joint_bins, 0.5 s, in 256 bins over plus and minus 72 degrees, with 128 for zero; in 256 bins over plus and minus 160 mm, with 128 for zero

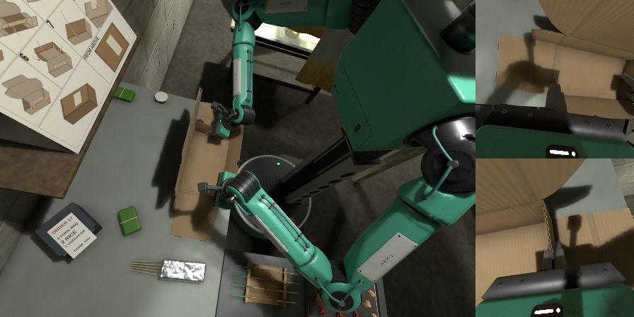R joints 58 33 -112 106 17 -75 116, 489 -161 18, 50 -15 -85, -29 -96 0, 3. L joints 25 34 -47 111 39 -81 35, 515 137 114, 25 -23 -94, -30 -94 15, 0. Torso joints 801. Base. Camera 635 343 876, -26 -38 -88, -96 15 23

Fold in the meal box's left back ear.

128 128 128 128 128 128 128 0 143 119 140 69 174 135 81 0 128 128 128 128
